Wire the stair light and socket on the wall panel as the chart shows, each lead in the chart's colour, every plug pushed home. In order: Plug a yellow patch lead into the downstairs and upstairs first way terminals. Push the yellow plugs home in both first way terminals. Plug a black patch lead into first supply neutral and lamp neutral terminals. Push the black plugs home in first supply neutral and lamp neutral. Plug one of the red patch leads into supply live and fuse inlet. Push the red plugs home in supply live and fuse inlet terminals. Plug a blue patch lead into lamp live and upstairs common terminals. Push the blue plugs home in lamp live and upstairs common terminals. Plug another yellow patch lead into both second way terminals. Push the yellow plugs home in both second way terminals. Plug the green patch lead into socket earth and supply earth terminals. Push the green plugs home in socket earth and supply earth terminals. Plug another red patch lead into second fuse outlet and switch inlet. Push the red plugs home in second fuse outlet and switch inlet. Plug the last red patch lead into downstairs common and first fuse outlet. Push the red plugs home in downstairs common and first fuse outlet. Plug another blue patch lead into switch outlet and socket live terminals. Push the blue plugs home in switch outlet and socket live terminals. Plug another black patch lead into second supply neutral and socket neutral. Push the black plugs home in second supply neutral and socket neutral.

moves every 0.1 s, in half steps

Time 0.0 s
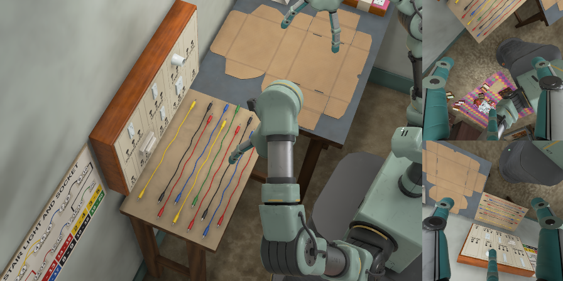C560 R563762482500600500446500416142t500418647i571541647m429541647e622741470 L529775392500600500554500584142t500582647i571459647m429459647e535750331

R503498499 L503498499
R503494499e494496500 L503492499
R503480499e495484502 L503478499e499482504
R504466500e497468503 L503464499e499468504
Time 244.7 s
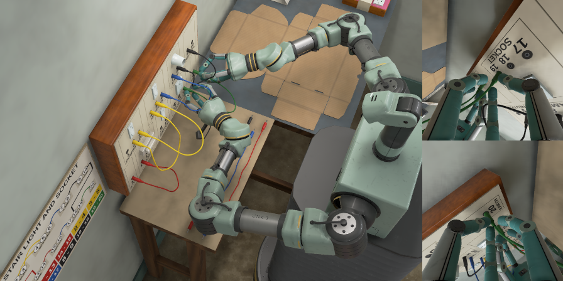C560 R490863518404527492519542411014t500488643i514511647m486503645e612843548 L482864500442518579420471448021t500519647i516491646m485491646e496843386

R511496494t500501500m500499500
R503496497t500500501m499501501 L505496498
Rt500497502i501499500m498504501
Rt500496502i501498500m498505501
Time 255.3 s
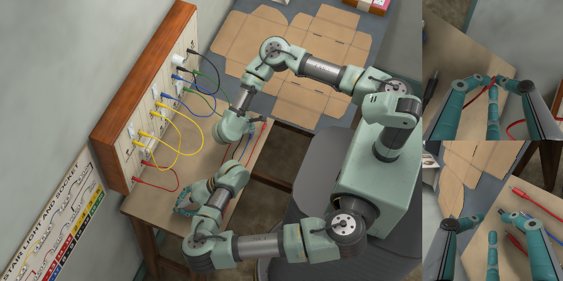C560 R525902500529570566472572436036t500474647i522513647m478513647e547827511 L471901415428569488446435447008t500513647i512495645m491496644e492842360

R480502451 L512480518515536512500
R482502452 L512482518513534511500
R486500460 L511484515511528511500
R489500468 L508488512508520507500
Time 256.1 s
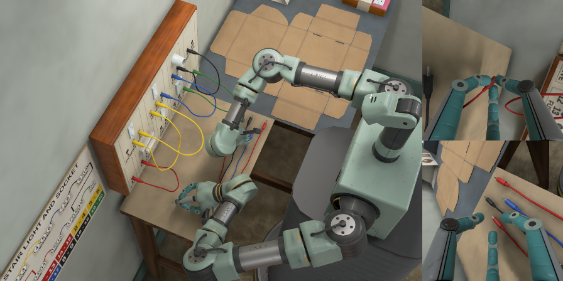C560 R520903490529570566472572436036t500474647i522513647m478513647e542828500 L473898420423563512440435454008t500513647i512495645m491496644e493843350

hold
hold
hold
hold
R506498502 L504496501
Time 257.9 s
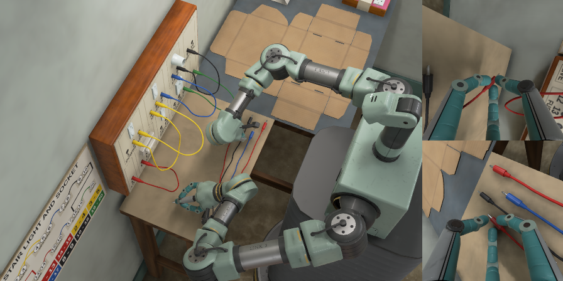C560 R518909495526579556468562428019t500483646i515509646m484509646e548836509 L473898420423563511440435454008t500513647i512495645m491496644e493843351

R495506496523500490500
R499506497518500492500m499501501
hold
Ri500504501m498503502
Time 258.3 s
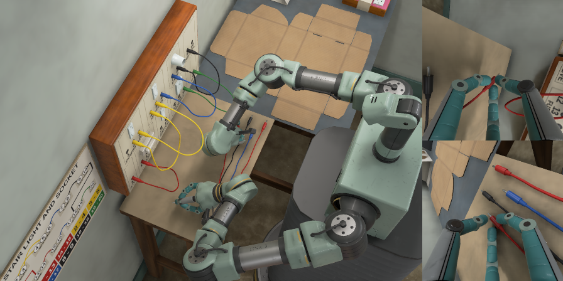C560 R517910494530570565471572436019t500482646i517506646m486507645e543836500 L473898420423563512440435454008t500513647i512495645m491496644e493843351

Ri499505501
Rm497504502
Ri499506501m497505503
Rt500505500i491498500m508496499
Ri485494492m515493491
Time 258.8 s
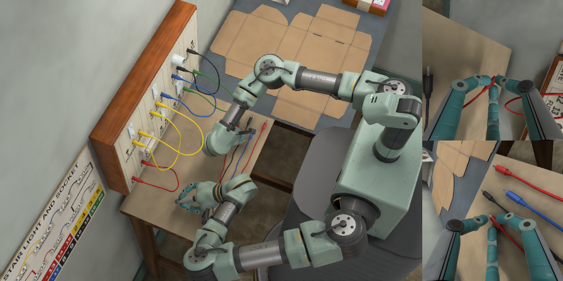C560 R517910494529570565471572437017t500483646i515506646m486507646e543836500 L473898420423563512440435454008t500513647i512495645m491496644e493843351

Ri487494493m514493491
Ri490497494m510496493
Ri491500496m508500496
hold
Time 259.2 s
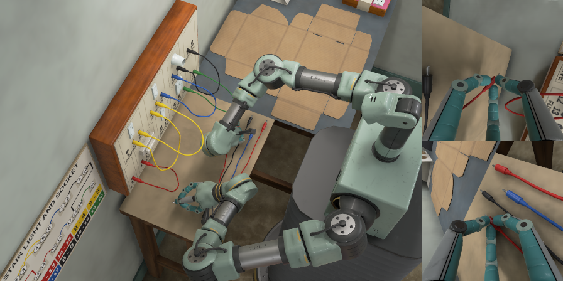C560 R517910494530570565471572437008t500486647i512502644m491502643e544836501 L473898420423563512440435454008t500513647i512495645m491496644e493842351

Rt500501500m508501497
hold
hold
hold
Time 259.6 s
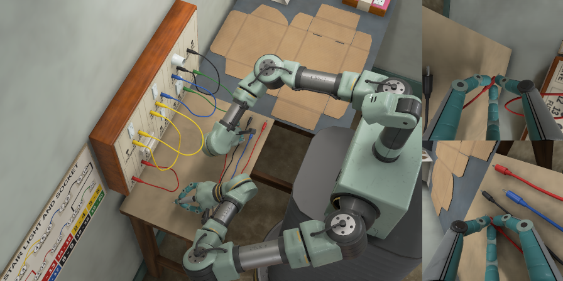C560 R517910494530570565471572437007t500487647i511503644m490503643e544836501 L473898420423563512440435454008t500513647i512495645m491496644e493842351

R502488501
R504476501
R502456501
R504444500
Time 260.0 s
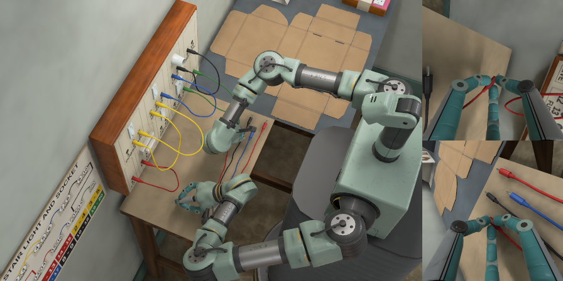C560 R517906494529570565471572436007t500487647i511503644m490503643e543833501 L473898420423563511440435454008t500513647i512495645m491496644e493843351

R503444499
R504452501e498470506
R502470501
R502482501
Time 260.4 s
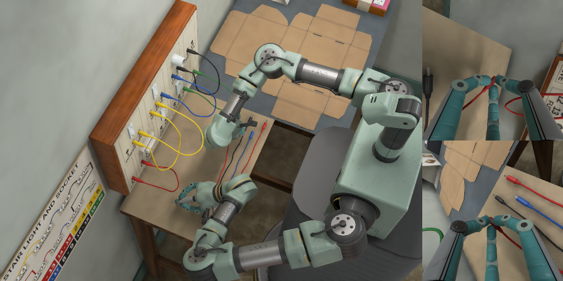C560 R517898494529570565471572436007t500487647i511503644m491503643e543825503 L473898420423563512440435454008t500513647i512495645m491496644e493843351

hold
hold
hold
R501492496499496504500 L506490502502502501500
R500484489497490507500 L507482503506506500500
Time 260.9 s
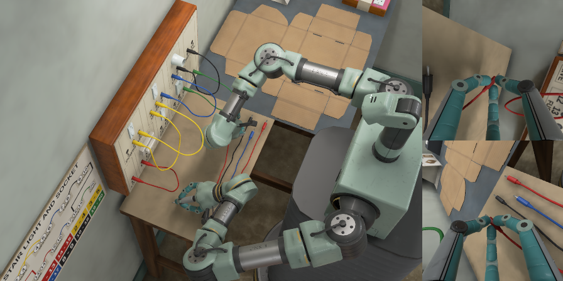C560 R517898494529570565471572436007t500487647i511503644m491503643e543825503 L473898420423563512440435454008t500513647i512495645m491496644e493843350

R497472481495480513500 L510470506511510500500
R492464476493474519500 L512462507516512498500
R488458470491468522500 L515454512518514498500
R485458468490466524500 L515450512519516497500
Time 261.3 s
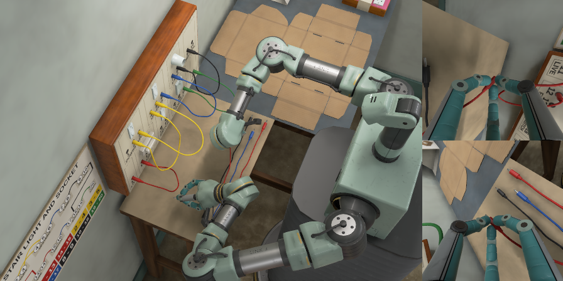C560 R515892490512575565474566429007t500487647i511503644m491503643e544821506 L475892421425562522436439453008t500513647i512495645m491496644e493839345

R480458469490464524500 L514448514520516497500
R477460472490464524500 L512448513520516497500
R474462473490464524500e518520526 L513448516520516499500
R472464472490464526500 L512448518520516497500
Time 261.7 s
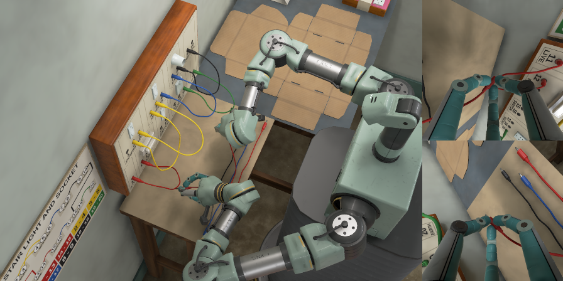C560 R510885484485578560482558420008t500487647i511503644m491503643e546820510 L477883424429559537430446453008t500513647i512495645m491496644e493834339

R470466473490464526500 L512448520519516495500
R467466474490464526500 L510448519519516495500
R467468474490464524500 L512448520517516494500
R467468474490464524500 L510450519518516492500
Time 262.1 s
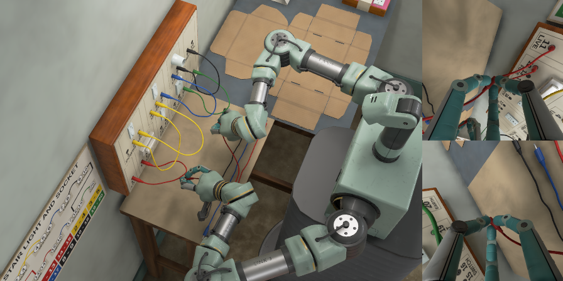C560 R503880479460578549493550414008t500487647i511503644m491503643e551826515 L479874428435556551424454454008t500513647i512495645m491496644e495830333

R465470473490464526500 L509450521520516493500
R465470475490464526500 L507452520521516495500e509478471
R464470477490464526500 L505456521520516499500
R464470477490464526500 L502460522520514504500
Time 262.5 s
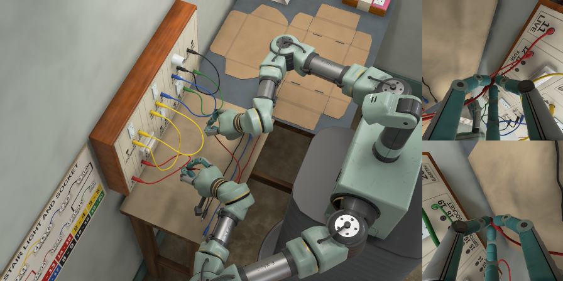C560 R495874474439573533505544411007t500487647i511503644m491503643e556837519 L480865432443551564418463457008t500513647i512495645m491496644e496826327

R464470477490464526500 L496466522520514504500
R462470476492464527500 L489474523520514504500
R461470478492464527500 L479480526521516502500
R461470478492462527500 L470488527522516500500
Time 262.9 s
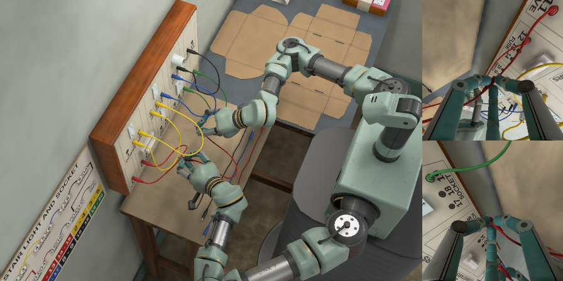C560 R487869469424563513518541411007t500487647i511503644m491503643e562843523 L478860437448541575415466459008t500513647i512495645m491496644e498827324

R460472482490462526500 L464496527522516500500
R455474482490462526500 L459502527522516500500
R452476485488464525500 L455506527520516497500
R447478488490466524500 L451510526519514497500
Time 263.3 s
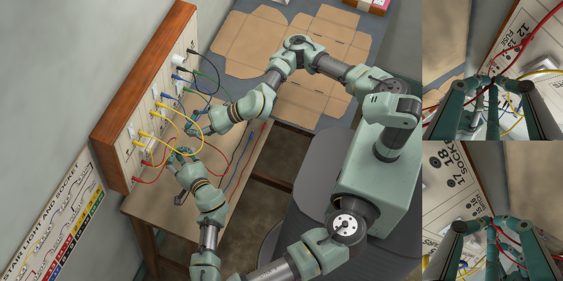C560 R479864465414550491533540414007t500487647i511503644m491503643e568845528 L470860442456531584411472464008t500513647i512495645m491496644e499831323

R448484495492472520500 L453510522516512498500
R450490502493478517500 L456512519513510501500
R461496506 L466508515
R474500507496494505500 L476504512
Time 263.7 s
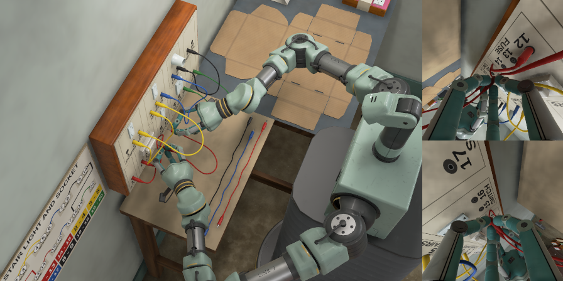C560 R469862464412540476541540418007t500487647i511503644m491503643e569845529 L461863446462524589409475468008t500513647i512495645m491496644e499835325

R488500504 L488500508
R497500503
hold
L502498501
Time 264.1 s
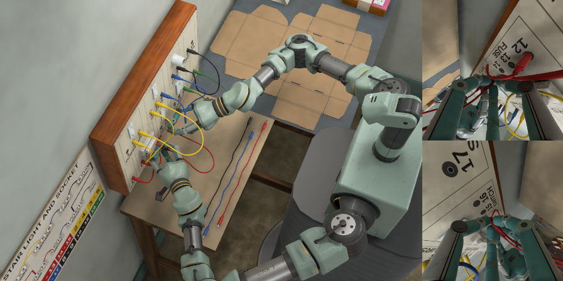C560 R467863464412540475541539418007t500487647i511503644m491503643e569845529 L459863447462524589409475468008t500513647i512495645m491496644e498836327

hold
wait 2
R499496502501500498500 L499496502501498498500
R496494500 L497496503
R493494502500502496500 L494496504500496496500
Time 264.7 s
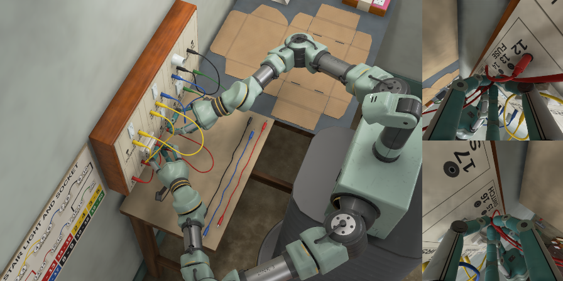C560 R466863465412540475541539418007t500487647i511503644m491503643e568845529 L459863447462524589409476467008t500513647i512495645m491496644e498836327

R491496501 L491496505
R491496505499502497500 L491496505499498497500
R494496504 L493498506
R497496503
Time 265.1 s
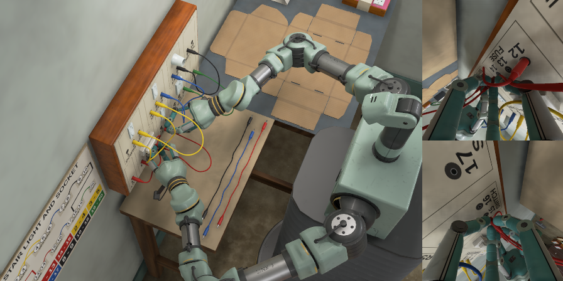C560 R464862465412542476541538417007t500487647i511503644m491503643e567843528 L457863448461525589409478466008t500513647i512495645m491496644e497835328

hold
hold
hold
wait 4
R499498502 L499496502
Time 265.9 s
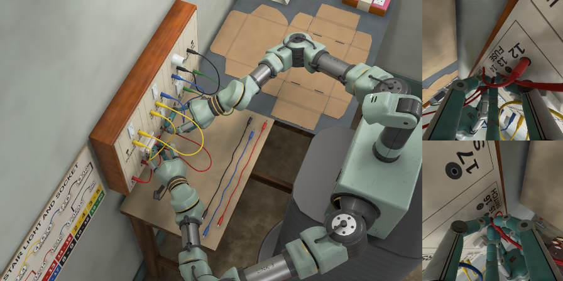C560 R464862465412542476541538417008t500487647i511504644m491503643e567843528 L457863448461525588409478466008t500513647i512494645m491496644e497835329

R497498503 L497496503
R494498504 L494496504
R494498504 L491498505
R494498504 L491498505
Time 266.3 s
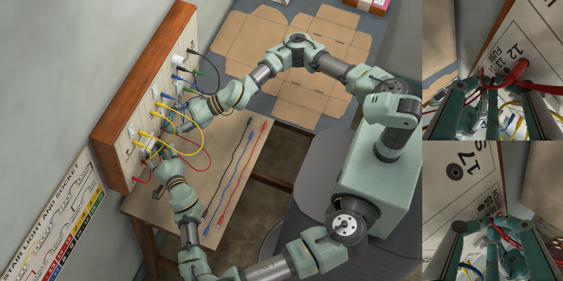C560 R463862466412542476541538417008t500487647i512504644m491504643e567843528 L456863448461525589409478466008t500513647i511493645m491495644e497834329

R494498504
hold
L499498504
hold
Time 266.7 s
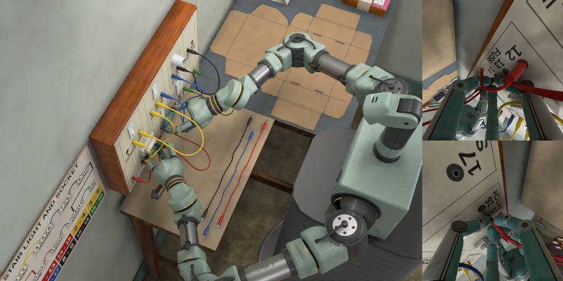C560 R463862466413542475541538417008t500487647i512504644m491504643e566843528 L455863448461525589409478466007t500513646i511494644m491495644e496834330

hold
hold
Rt500495500i504505502m493505504 Lt500506500i505497502m493496503
Ri505506503m492506504 Lt500507500i506496503m491496504
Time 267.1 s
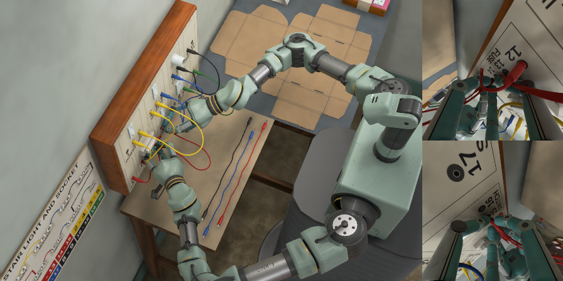C560 R463862466412542476541538417012t500485646i513506645m488506645e566843528 L455863448461525588409478466010t500513645i512493645m489493645e496834330

Ri505506503m491507504 Lt500508501i507496503m490495504
Rm496503502 Lt500508502m496498502
Rt500496501i501500500m499500500 Lt500508503i501500500m500500499
Rt500495501i499499499m502499499 Lt500509503i499501499m502501499
Rt500495502
Lt500508503
Rt500494503 Lt500501501i495503498m505503498
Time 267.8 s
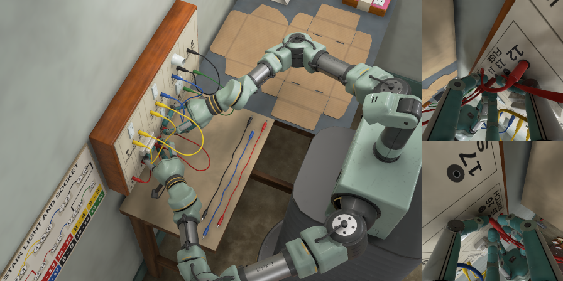C560 R463862466412542476541538417020t500484645i516510647m484510647e566843528 L455863449461525589409478466019t500516645i516491646m484491646e496834330

Lt500497499i491505496m508505496
Lt500503502i499500500m501501500
R499498502500502500500t500494502 L502498501500498500500t500500501i497501499m503502499
R502498501501504503500t500493503 L504498501501496503500i496502498m504502498
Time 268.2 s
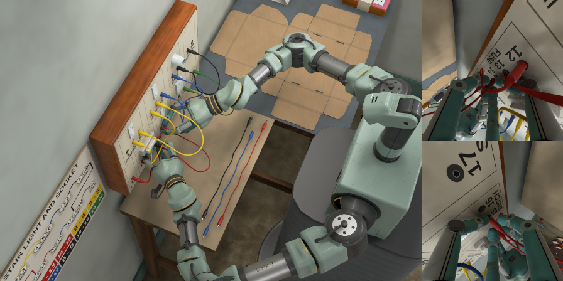C560 R463862466412542476541538417020t500484646i516510646m484509646e566843528 L455863449461525588409478466012t500513644i513493645m488493645e496834330

R506500496505510509500 L510500502502488505500i496502499m503501499
R512504492509518516500 L518504503503480510500t500501501i498501500m502500500
R515504489509524521500t500493502 L523504502504474512500t500502501i499500501m501499501
R515502489507524520500 L523502502506474513500i499499500
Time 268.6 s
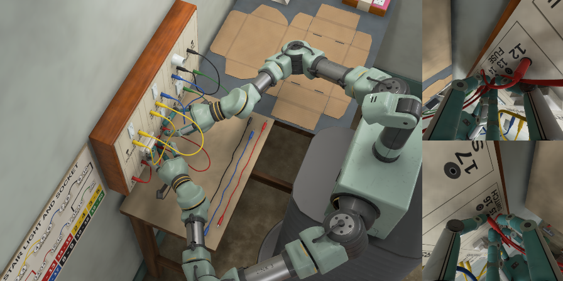C560 R464863465408536486530544416023t500478648i516510646m484509646e566851524 L457864449451522584414474456012t500514645i513494646m488494646e498842330

R512498492505516515500t500500499 L517498500505480509500t500502501i501498501m499499501
R507498494503508508500t500505498
L506496500
R503498499
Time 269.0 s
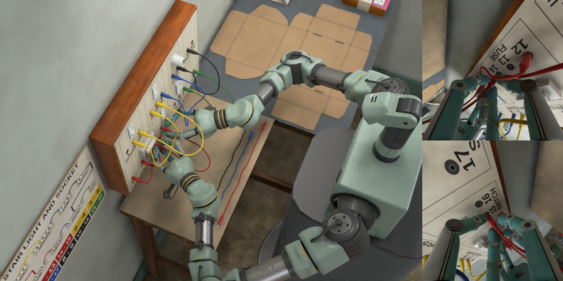C560 R465863464405530493521548415022t500480647i516510646m484509646e566857520 L458864449443518580419472448014t500516646i514492647m488493646e500848332

Li499500500
Rt500501500
hold
Lm501500500
Li501500500m499499500
Lt500503500i503498500m497498500
Lt500504500i505497500m495497500
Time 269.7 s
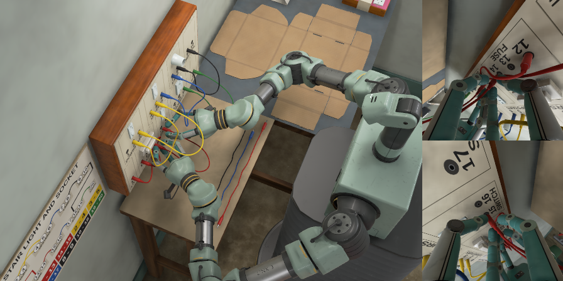C560 R465863464405530493521548415021t500482647i516510646m484509646e567857520 L458864449443518580419472448018t500518646i514492647m486492646e500848332

hold
Lt500502500
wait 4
Lt500493500i491505498m510506497
Li485509492m515508492
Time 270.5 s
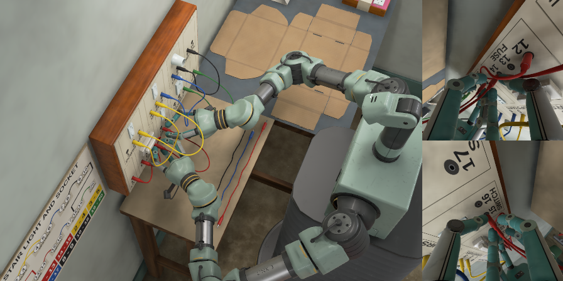C560 R465863464405530493521548415021t500482647i516510646m484509646e566857520 L458864449443518580419472448021t500519646i516490646m484491646e500848332

Li485508492m515508492
Li486508491m514508491
Lt500495499i486507490m514507490
Lt500493498
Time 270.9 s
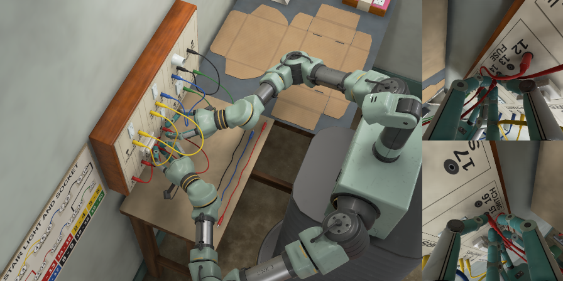C560 R465863464405530493521548415021t500482647i516510646m484509646e566857520 L458864448442518580419472448009t500517648i510496643m491497642e500848332

Lt500490497i486506491
Lt500487496i486505491m514505491
Lt500485494
hold
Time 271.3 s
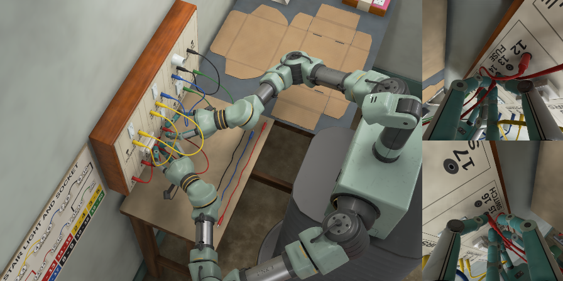C560 R465863464405530493521548415021t500482647i516510646m484509646e566857520 L458864448442518580419472448008t500514648i510494643m491495642e500848332

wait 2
L505498504
L502498505
L500498506
L497496507
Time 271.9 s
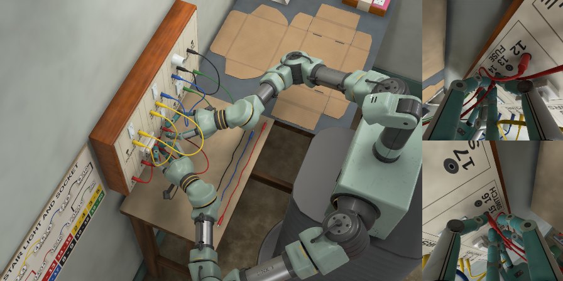C560 R465863464405530493521548415021t500482647i516510646m484509646e566857520 L458864448442518580419472448008t500513647i510494643m492494642e500848332

L497496507
L497496507
L497498507
hold
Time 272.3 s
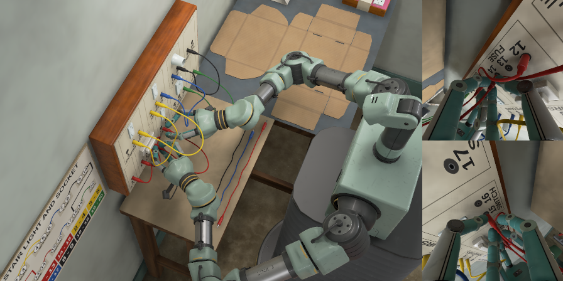C560 R465863464405530493521548415021t500482647i516510646m484509646e567857520 L457864448442518580419472448008t500513647i510493643m492494643e500848332

hold
hold
Lt500506499i506497504m491497505
Lt500507499i508497504m490496505
L499498504499500502500t500507499i508497504m489496505
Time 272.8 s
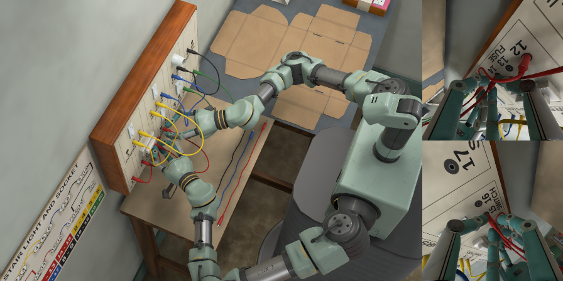C560 R465863464405530493521548415021t500482647i516510646m484509646e567857520 L457864449443518580419472448016t500517646i514492646m486492646e499848333

Lt500504500i504499502m496498502
L505496498t500500501i499500500m501500500
L507496498t500498500i495502498m506503498
L510496497t500494498i490505495m511506495
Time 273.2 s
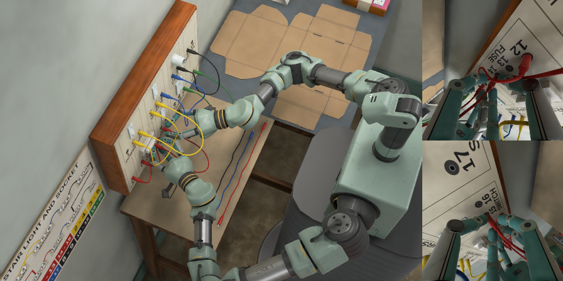C560 R465863464405530493521548415021t500482647i516510646m484509646e567857520 L457864449442518580419471448021t500519646i516491647m484491647e499848333

Lt500491496i488507493m513507493
L507496498t500495498i493504497m507504496
Lt500501501i500500501m499499501
Lt500504502i504498503m496497503
